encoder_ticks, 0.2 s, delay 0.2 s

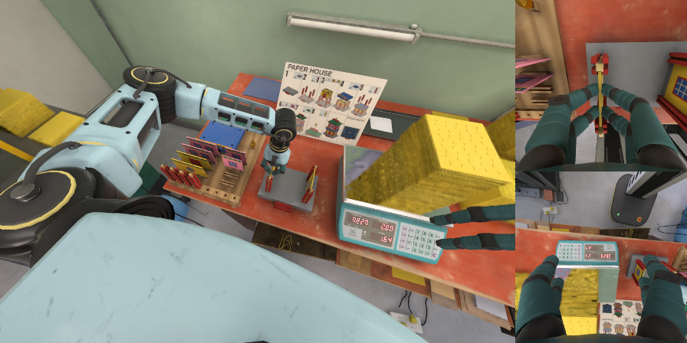R joints 148 83 -119 137 -64 105 133, 302 -282 1196, 0 0 -100, -21 98 0, 112, tips 19 -66 131, 19 66 131, -19 66 131, -19 -66 131. L joints 82 34 -104 101 -101 75 -15, 439 115 929, 0 4 -100, 9 -99 -4, 0, tips 19 5 131, 19 -8 131, -19 -8 131, -19 6 130. Torso joints 796. Base. Head 25 60. Camera 113 27 1480, 45 21 -87, 43 -91 0
3730,2994,699,3602,1317,3242,3559,112,19,-66,131,19,66,131,-19,66,131,-19,-66,131,2979,2437,863,3196,893,2906,1875,0,19,5,131,19,-8,131,-19,-8,131,-19,6,130,796,0,0,2048,2334,2730

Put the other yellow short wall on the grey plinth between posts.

3730,2993,699,3601,1317,3242,3559,112,19,-66,131,19,66,131,-19,66,131,-19,-66,131,2979,2437,863,3196,893,2905,1874,12,19,16,131,19,-18,131,-19,-18,131,-19,16,131,796,0,0,2048,2334,2730
